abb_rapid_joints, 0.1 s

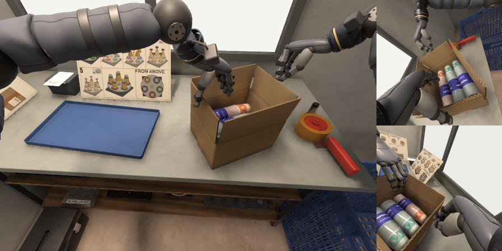R joints 73 39 -34 67 89 -90 -13, 635 -251 1005, -15 31 -94, 76 64 9, 0, tips 14 42 123, 22 51 126, 4 50 125, -12 51 122, -28 53 109. L joints 107 24 -92 95 96 -58 17, 531 -39 996, 0 0 -100, -55 83 0, 90, tips 15 6 124, 21 -99 125, 4 -100 125, -13 -100 121, -28 -100 105. Torso joints 579. Base. Head 4 46. Camera 131 5 1291, 69 4 -72, 6 -100 0
T_ROB_R: MoveAbsJ [72.8,38.7,-34.2,67.0,88.8,-89.7,-13.1], vmax, fine, tool0;
T_ROB_R: g_MoveTo 0.0;
T_ROB_R: Set_thumb [14.5,41.7,123.0];
T_ROB_R: Set_index [21.8,51.1,125.9];
T_ROB_R: Set_middle [4.3,49.8,125.3];
T_ROB_R: Set_ring [-12.2,51.0,122.0];
T_ROB_R: Set_little [-27.9,53.2,109.3];
T_ROB_L: MoveAbsJ [107.0,24.2,-92.3,95.0,95.5,-57.8,17.4], vmax, fine, tool0;
T_ROB_L: g_MoveTo 90.2;
T_ROB_L: Set_thumb [15.0,6.0,124.5];
T_ROB_L: Set_index [21.4,-99.0,125.1];
T_ROB_L: Set_middle [4.0,-99.5,125.2];
T_ROB_L: Set_ring [-12.7,-100.0,121.4];
T_ROB_L: Set_little [-28.2,-99.6,104.5];
Set_torso [578.5];
Set_base [0.0,0.0,0.0];
Set_head [3.5,45.8];

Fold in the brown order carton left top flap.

T_ROB_R: MoveAbsJ [69.5,39.1,-34.1,72.2,88.3,-87.5,-10.2], vmax, fine, tool0;
T_ROB_R: g_MoveTo 0.2;
T_ROB_R: Set_thumb [15.1,43.5,122.5];
T_ROB_R: Set_index [21.2,49.6,124.9];
T_ROB_R: Set_middle [4.4,49.5,125.1];
T_ROB_R: Set_ring [-12.2,51.4,122.0];
T_ROB_R: Set_little [-27.8,54.0,109.3];
T_ROB_L: MoveAbsJ [105.7,22.5,-92.9,93.9,93.9,-56.5,18.1], vmax, fine, tool0;
T_ROB_L: g_MoveTo 90.3;
T_ROB_L: Set_thumb [15.0,5.9,124.5];
T_ROB_L: Set_index [20.7,-99.5,124.7];
T_ROB_L: Set_middle [4.0,-99.8,125.8];
T_ROB_L: Set_ring [-12.7,-99.7,121.2];
Set_base [0.1,0.0,0.0];
